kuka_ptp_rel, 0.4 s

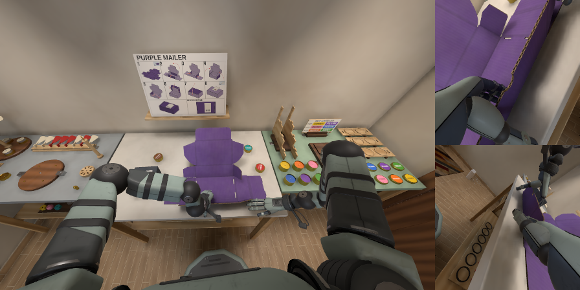R joints 93 29 -22 101 -65 -8 -109, 323 -258 -4, 5 17 -98, 24 95 18, 25, tips 47 87 63, 23 121 81, 4 129 85, -14 121 81. L joints 79 15 66 112 57 47 -23, 373 7 20, -12 5 -99, -92 37 13, 80, tips 13 7 104, 18 -86 105, 3 -86 105, -10 -86 102. Torso joints 774. Base. Camera 127 -9 725, 66 -8 -75, -11 -99 0

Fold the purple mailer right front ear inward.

R: PTP_REL {A1 2.72, A2 -2.45, A3 2.01, A4 -2.95, A5 2.02, A6 -0.92, A7 6.36}
R: GRIP(25.1)
R: SET_ring({ring_x -0.6, ring_y 1.0, ring_z 0.1})
L: PTP_REL {A1 0.00, A2 0.03, A3 -0.01, A4 0.07, A5 0.01, A6 0.05, A7 0.03}
L: GRIP(80.5)
L: SET_middle({middle_x -1.0, middle_y 1.5, middle_z 1.1})
